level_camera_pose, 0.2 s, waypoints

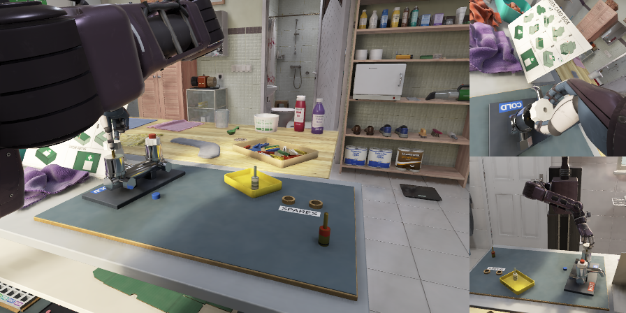R -324 192 745, -1 100 -1, -25 0 97, 36, tips 12 14 104, 20 63 105, 5 62 105, -8 35 47, -18 35 42. Base. Camera 1155, 0 30 95, 100 1 0
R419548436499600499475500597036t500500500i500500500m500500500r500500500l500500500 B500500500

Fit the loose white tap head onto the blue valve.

R419550436499600499475501597021t502522495i499489498m499491497
